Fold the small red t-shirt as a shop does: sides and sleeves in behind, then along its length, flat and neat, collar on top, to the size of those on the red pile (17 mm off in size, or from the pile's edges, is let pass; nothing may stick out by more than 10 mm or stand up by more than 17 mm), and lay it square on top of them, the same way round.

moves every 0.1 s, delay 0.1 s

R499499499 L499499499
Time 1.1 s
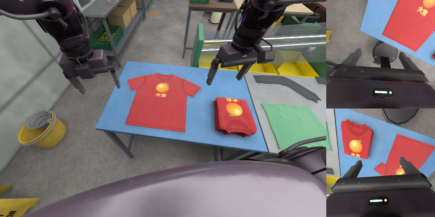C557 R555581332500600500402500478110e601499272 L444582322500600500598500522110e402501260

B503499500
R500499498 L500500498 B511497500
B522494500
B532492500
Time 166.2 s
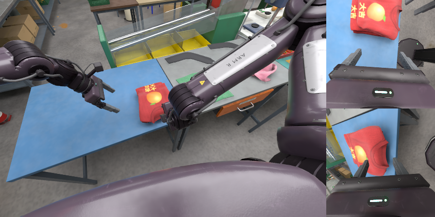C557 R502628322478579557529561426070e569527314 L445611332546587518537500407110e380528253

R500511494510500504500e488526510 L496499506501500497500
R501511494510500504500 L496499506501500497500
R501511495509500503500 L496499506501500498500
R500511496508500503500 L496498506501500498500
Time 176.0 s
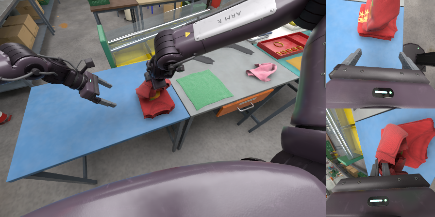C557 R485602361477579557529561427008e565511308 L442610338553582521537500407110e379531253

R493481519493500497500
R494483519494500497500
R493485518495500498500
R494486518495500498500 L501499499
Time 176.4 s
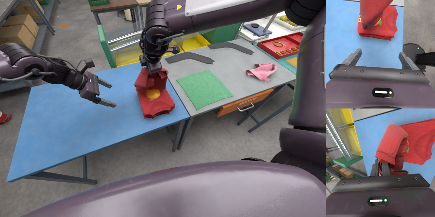C557 R482594370481585549532552421008e560510308 L442610338553582521537500407110e379531253

R494487517495500498500e477499501
R494488517496500498500
R494489516496500499500
R495492514496500499500
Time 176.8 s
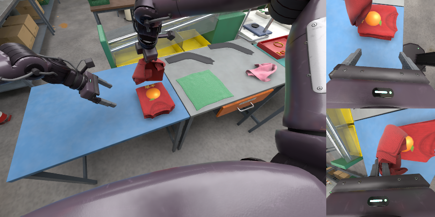C557 R478589378483589542533545417008e551510308 L442610338553582521537500407110e379531253

R496494513498500499500
R496495512499501499500
R497496510
R498497508499500500500
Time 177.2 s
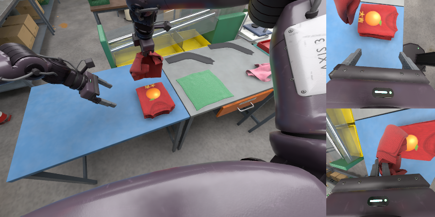C557 R476587384485591539533542415008e544512308 L442610338553582521537500407110e379531252

R500498504
hold
hold
hold
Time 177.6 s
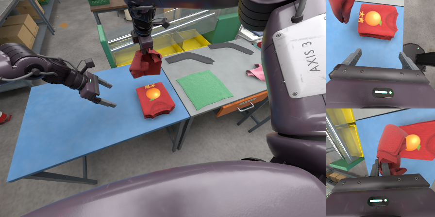C557 R475587386485591538534541415008e542513308 L442610337553582521537500407110e379531252

hold
hold
hold
hold
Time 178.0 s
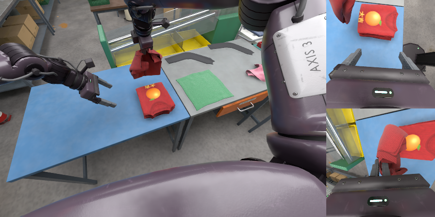C557 R475587386485591538534541415008e542513308 L442610338554582521537500407110e379531252

hold
hold
hold
hold
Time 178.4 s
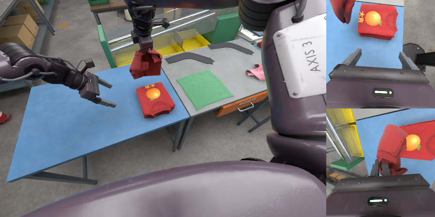C557 R475587386485591538534541415008e542513308 L442610338554582521537500407110e379531252

hold
hold
hold
hold
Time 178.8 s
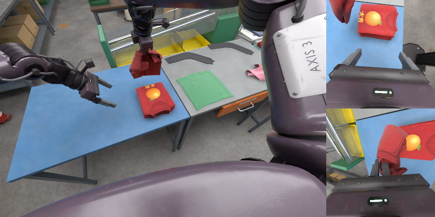C557 R475587386485591538534541415008e542513308 L442610338554582521537500407110e379531252

hold
hold
hold
hold
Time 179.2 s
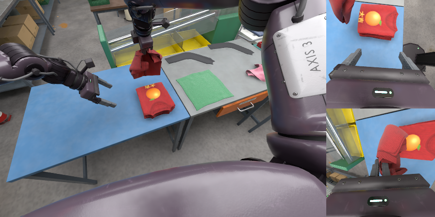C557 R475587386485591538534541415008e542513308 L442610338554582521537500407110e379531252

hold
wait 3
B502504501
B507512504
B513522507
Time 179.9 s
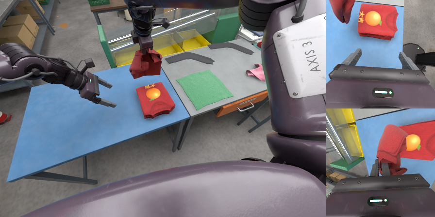C557 R475586386485591538533541415008e540513309 L441610338553582521537500407110e377531253

R496500500 B518531510
B523539513
B527545515
B529550516
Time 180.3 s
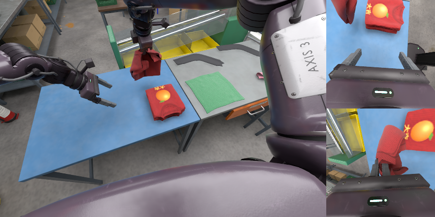C557 R475587386485591538534541415008e537513310 L441611338553582521537500407110e375531253

B530554517
B532556518
B532556519
B532555519
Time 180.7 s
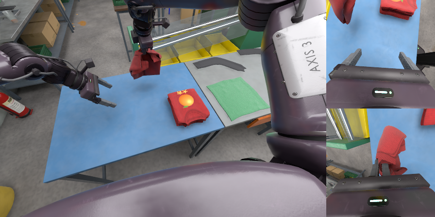C557 R475586386485591538534541415008e538513310 L442610338553582521537500407110e375531253

B530552517
B527548515
B524542514
B521535512
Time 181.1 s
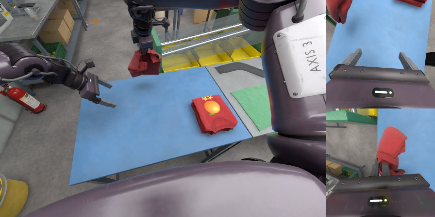C557 R476587385485591538534541415008e541512309 L442611337554582521537500407110e377531252

B516527509
B511518506
B505509503
hold
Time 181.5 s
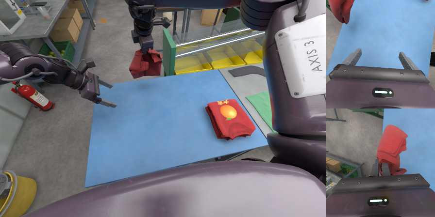C557 R476587386485591538534541415008e544512308 L443611337554582521537500407110e380531252

hold
hold
hold
hold
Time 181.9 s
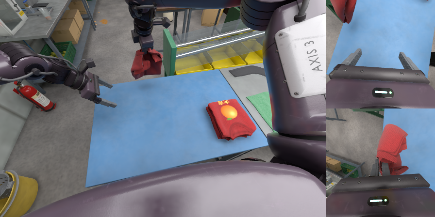C557 R475586386485591538533541415008e541513309 L442610338553582521536501407110e378531253

hold
hold
hold
hold
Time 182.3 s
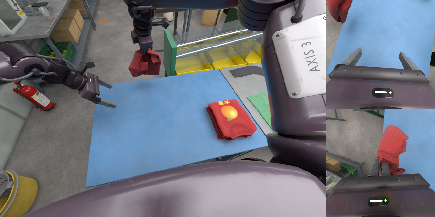C557 R475587386485591538534541415008e542513308 L442611337554582521537500407110e379531252

hold
hold
R501498499 L500498499
R501493499e496497501 L501493499e502494503
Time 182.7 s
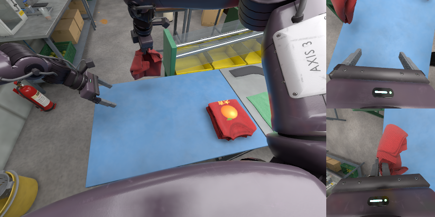C557 R475586386485591538534541415008e542513308 L442610338554582521537500407110e379531252

R502486498e497490501 L502486499e502487504
R502480498e497484501 L502481499e502482504
R502476498e496481500 L502476498e501480503
R501473499e495480500 L501473499e501478502
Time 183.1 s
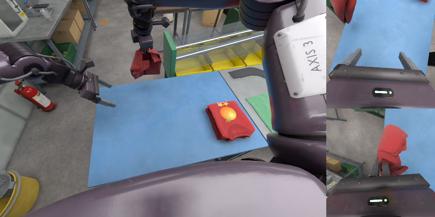C557 R475586386485591538533541415008e542511308 L442610337553582521537500407110e379530252

R501475499e495481500 L501475499e502478503
R502479499e496483501 L501478499e502479504
R502480499e497483501 L501480499e502480504
R502479499e496483501 L501480499e502480504
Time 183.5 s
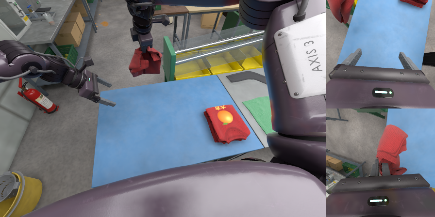C557 R475585386485591538534541415008e542511308 L442608337554582521537500407110e379529252

R502479498e496483501 L501480499e502481504
R502480498e496483501 L502479499e502481504
R502481498e496484501 L501480499e502481504
R501482498e496485501 L501482498e502482504
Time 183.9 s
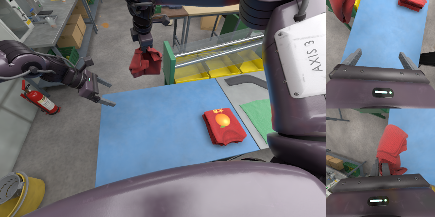C557 R475585386485591538534541415008e542511308 L442608338554582521537500407110e379530252

R501480499e496485501 L501481499e501482504
R502479499e496484501 L502479499e502481504
R502481499e496484501 L501481499e502481504
R502486498e496486502 L501486498e502483505
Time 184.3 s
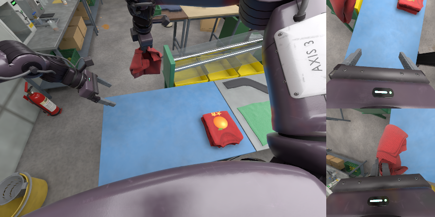C557 R475585386485591538533541415008e542511308 L442608337554582521537500407110e379530252

R502492498e496491503 L502492499e502489505
hold
hold
L501498499
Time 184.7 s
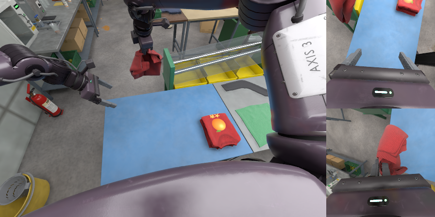C557 R475587386485591538534541415008e542513308 L442611337553582521537500407110e379532253

hold
hold
hold
hold
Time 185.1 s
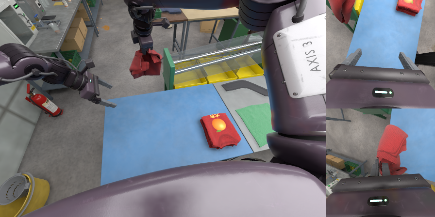C557 R475587386485591538534541415008e542513308 L442611337554582521537500407110e379531252

hold
hold
hold
hold
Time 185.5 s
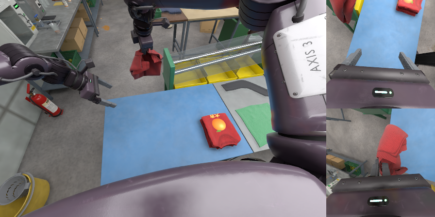C557 R475587386485591538533541415008e542513308 L442610337554582521537500407110e379531252

hold
hold
hold
hold
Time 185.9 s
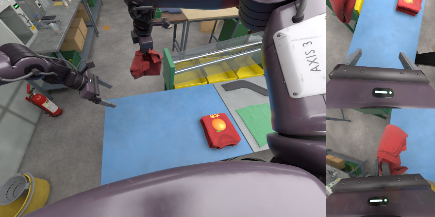C557 R475587386485591538534541415008e542513308 L442610337554582521537500407110e379531252

hold
hold
hold
hold
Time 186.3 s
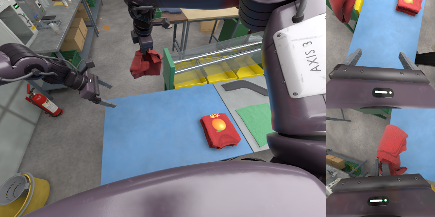C557 R475587386485591538534541415008e542513308 L442610337554582521537500407110e379531252

hold
hold
hold
hold
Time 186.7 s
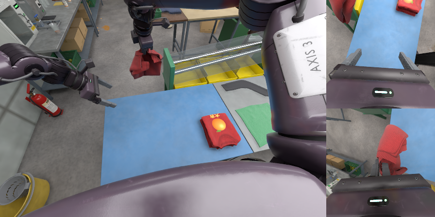C557 R475587386485591538534541415008e542513308 L442610337554582521537500407110e379531252

hold
hold
R503498497500501500500 L503496496503503503460
R505498496500503500500 L504492494506506506500
R506497495500504500500 L505489493507506508500
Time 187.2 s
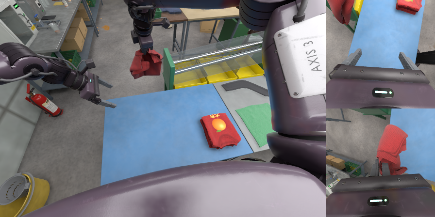C557 R476586385486591538532541414008e543512308 L443609336551583523532506406110e379530251

R506497495500504500500 L506489492506507509500
R507497495500505500500 L506490493507508509500
R507497495499506500500 L506490494507508508500
R507497494499506500500 L506489493507508509500
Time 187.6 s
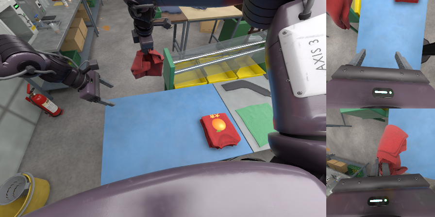C557 R478585384489592539525540412008e543511308 L444605334543587526520520404071e379526250

R507497493500506500500 L506489493508508509500
R509497493500507500500 L507489493508508509500
R509496493500508500500 L508488493509508510500
R509496493499508501500 L508488493509509511500e506486500
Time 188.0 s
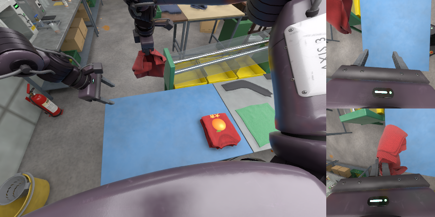C557 R481584381493592540515540410008e545510307 L447600331533588533504534406070e380522248

R510496492499508501500 L508489493509509510500e507486500
R510496492499508500500 L509489494509509510500
R510496492499508500500 L509488494509510511500
R509496492500509500500 L509488494509510511500
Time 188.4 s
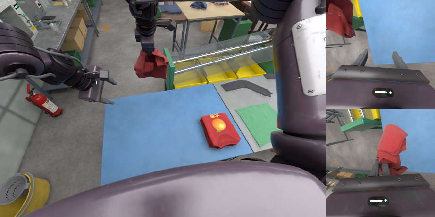C557 R484583378497592539504539408008e546509307 L450595329525588541484545412070e383516247

R510495492500510500500 L510489494509510511500
R510495491499510500500 L511488494510510511500
R511496491499509500500 L510488494510510512500
R511496491499510500500 L510489495510510512500
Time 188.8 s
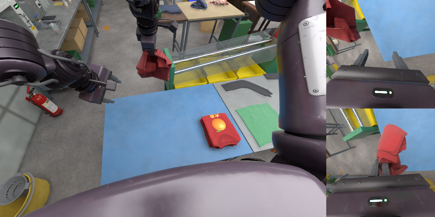C557 R488581375503592538490538408007e547508306 L454590327516585551462553424070e386511247

R511495491500510500500 L511488496510510511500
R510495491500510500500e497494495 L512489495509510511500
R511495491499510500500e495491493 L511489495510510512500
R511495491499510500500e496493495 L511489496510510512500
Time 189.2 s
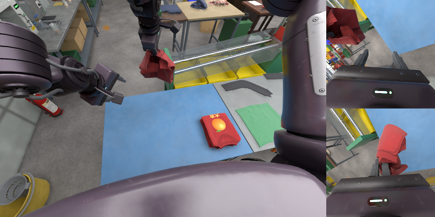C557 R492579372509593537476538410007e547505304 L458586325511578561442555440070e390505248

R511496491499510500500e497494495 L512489497510510511500
R510496491499510500500e495493493 L513490497510510511500
R510495492500510500500e497495495 L512490498510510512500
R510495492500510500500e497495495 L512490498510510511500
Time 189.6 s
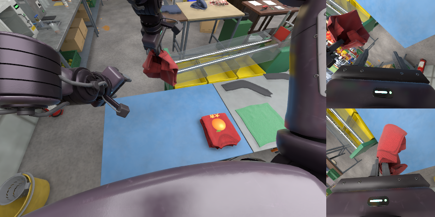C557 R497578369514593534463537415007e547501301 L463581324508570571424550458070e396500250

R510496491499509501500e496493493 L513490498510510511500
R510496491499509500500e496494494 L513491498509510511500e516489503
R509495492500509500500e496496496 L513491498509510511500
R509496492500509500500e496496496 L513491498509509510500
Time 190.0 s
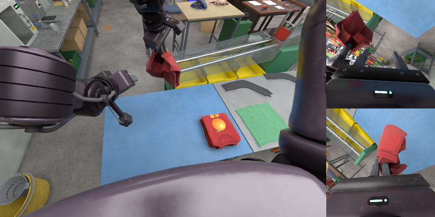C557 R500576365518593531451536421007e547498298 L468577324508560579411541478070e403495251

R509496492499508500500e496496496 L512492499509509510500
R508496493499507500500e496497496 L512492500509509510500
R507497493500507500500e497497496 L512492500509509510500
R507497493500507500500e497497496 L512493499508509510500
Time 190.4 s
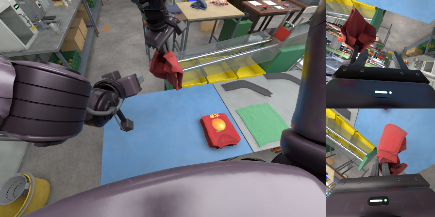C557 R504575363521594528442535427007e546496296 L473574324511551586404528496070e409491252

R507496494500507500500e496497497 L512493499508508509500
R506496494499507500500e497499498 L512493500508508508500
R506497494499506500500e498500500 L512494500508508509500
R505498495500505500500e498499499 L511495500507507508500
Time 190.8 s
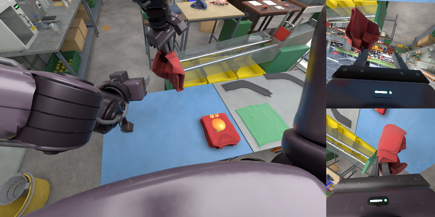C557 R506574361524594525435534433007e546494295 L478571325516542589402514511070e414490254

R506497495500505500500e497498497 L511494500507507508500
R505497495500504500500e496498496 L510494500507507508500
R503498495500503500500e496499497 L509495500506506507500
R502498497500502500500e496500499 L506497499
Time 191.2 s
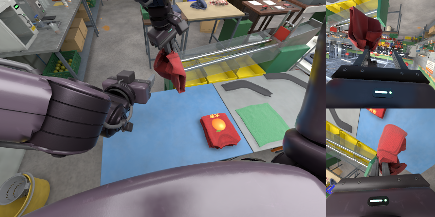C557 R508573359525594523431535437007e545493292 L483569326520535591402501521070e417489255

Re497501501 L502499499501501501500
L501499499
R500500499
hold
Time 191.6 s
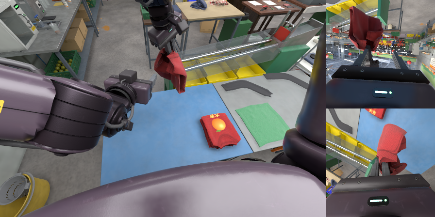C557 R508573359526594523430534437007e545492292 L483569326521534592403500522070e417489255

hold
L500500497
L500500497
hold
